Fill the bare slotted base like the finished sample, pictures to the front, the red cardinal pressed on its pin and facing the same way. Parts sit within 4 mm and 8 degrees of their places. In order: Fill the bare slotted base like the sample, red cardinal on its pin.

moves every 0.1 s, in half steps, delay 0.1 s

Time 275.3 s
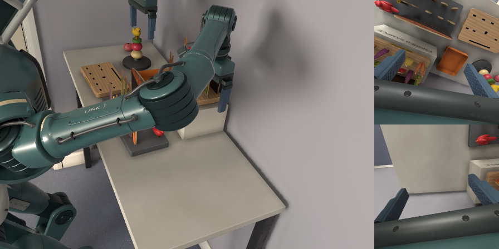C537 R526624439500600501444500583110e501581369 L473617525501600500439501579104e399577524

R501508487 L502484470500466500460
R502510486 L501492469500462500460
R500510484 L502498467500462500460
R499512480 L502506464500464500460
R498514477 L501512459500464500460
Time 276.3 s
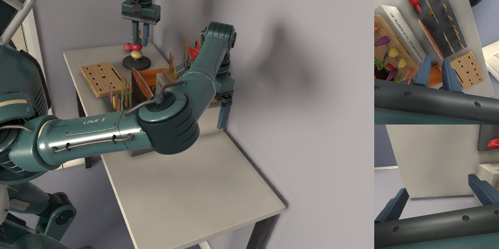C537 R526631429501600501444500583110e501585359 L474621503500600500403500523020e401572519

R500518473 L503554436500462500500
R500518473 L504562432500462500500
R498516475 L504566429500464500500e527496478
R500514476 L503570426500464500500
R500514479 L503574426500464500500
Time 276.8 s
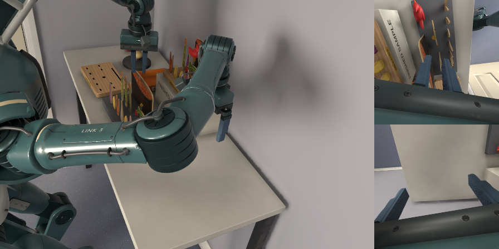C537 R526635422501600501444500583110e501588351 L475637485500600500401500489020e406571515

R499514480 L503580426498466499500
R500512482 L504580429498468499500
R500510484 L503578436500470500500e544514462
R501508487 L502578443500474500500e543514460
R499506492 L503566460500482500500
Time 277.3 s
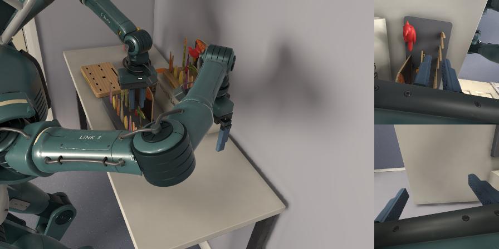C537 R526639417501600501444500583110e500590346 L476659467500600500408500460020e418574506

R500504494 L501548480498490499500
L501526493
hold
hold
hold
L497516497
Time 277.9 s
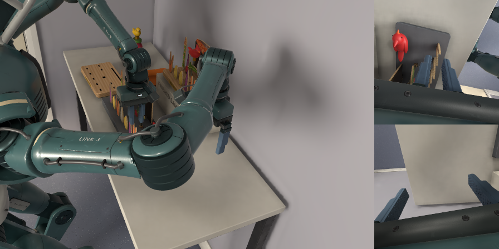C537 R526639416501600501444500583110e500591345 L476668462500600499411500454020e423578502

L495532496
L496544499
L498548499
L498542499
L500534500
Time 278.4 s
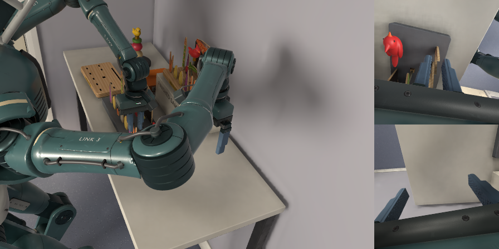C537 R526639416501600501444500583110e500591345 L475676462500600499411500454020e426581502

L500518500
L500506500
hold
L500500500500500500480
hold
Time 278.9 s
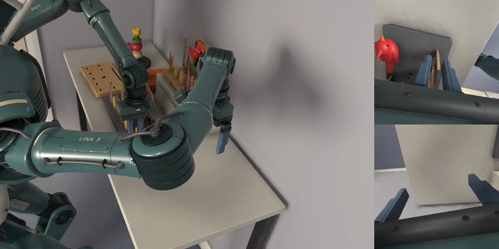C537 R526639416501600501444500583110e500591345 L475680462500600499411500454020e427584501

hold
hold
hold
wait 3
L500476500
L500450500
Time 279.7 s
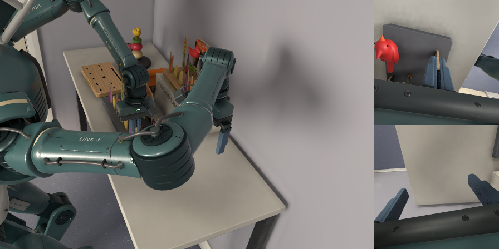C537 R526639416501600501444500583110e500591345 L475680462500600499411500454003e427584501

L500424503
L496408507e466452505
L491398516
L485402527
L473418546
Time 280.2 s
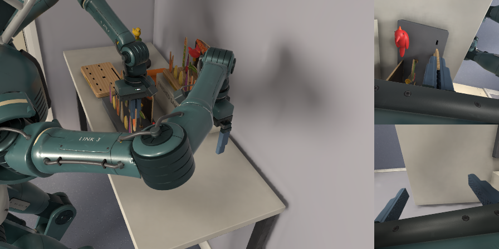C537 R526639416501600501444500583110e500591345 L475660464501600500411500454003e419574504

L463440563
L454468580502498501500
L449492589e430494550
L445504593e427502550
L447508592e427510550
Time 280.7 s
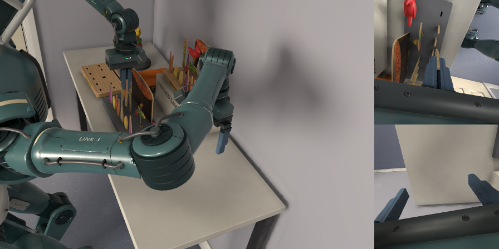C537 R526639416501600501444500583110e500591345 L464647481500600500411500454003e402568516

L447510592
L447512594499498502500e424538556
L448512593e425556559
L448512593e424558551
L445512593e423558539
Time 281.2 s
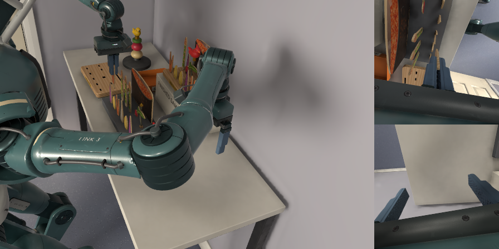C537 R526639416501600501444500583110e500591345 L450649506500600499412500453003e382576531

L447512592e426556531
L448514593
L448514593
L450516591502498501500e443546511
L448516593
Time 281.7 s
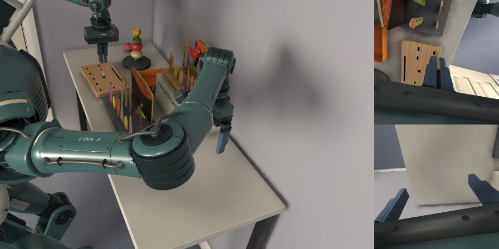C537 R526639416501600501444500583110e500591345 L436653531500600499412500453003e362590538

L448516593
L447518592
L447520592
L450520591
L451524590500498500500
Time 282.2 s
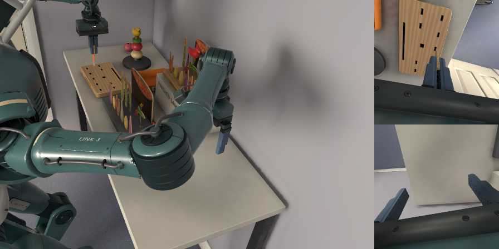C537 R526639416501600501444500583110e500591345 L422658557500600499412500452003e349600539

L451532587
L458542575
L466550560
L481552534
L494544513
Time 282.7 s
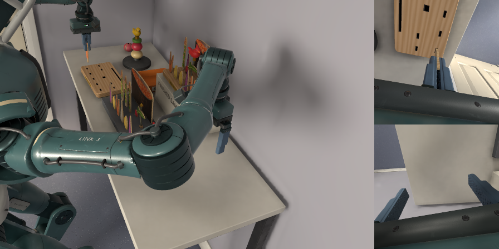C537 R526639416501600501444500583110e500591345 L410667578500600499413499451003e347605539

L500526503
hold
hold
hold
L498500499
L495500496
